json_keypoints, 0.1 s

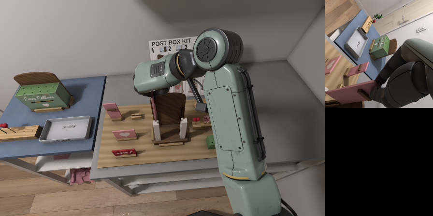R 619 99 1114, 41 -3 -91, 30 95 10, 0, tips 19 47 148, 22 66 150, 8 54 76, -13 51 67. Base. Camera 283 143 1506, 56 -12 -82, -28 -96 -5
{"arm": {"points": [569.2, 102.2, 1223.4, 615.9, 89.3, 1113.2, 621.8, 108.3, 1115.2], "thumb": [19.5, 46.7, 148.5], "index": [21.9, 66.1, 150.1], "middle": [8.1, 53.8, 76.1], "ring": [-13.5, 51.3, 67.4]}, "base": [0.0, 0.0, 0.000]}

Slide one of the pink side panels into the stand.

{"arm": {"points": [570.1, 102.9, 1220.6, 616.8, 90.0, 1110.4, 622.7, 109.0, 1112.5], "thumb": [22.0, 58.9, 144.4], "index": [23.8, 53.8, 145.7], "middle": [8.1, 53.0, 76.5], "ring": [-13.4, 50.9, 67.6]}}
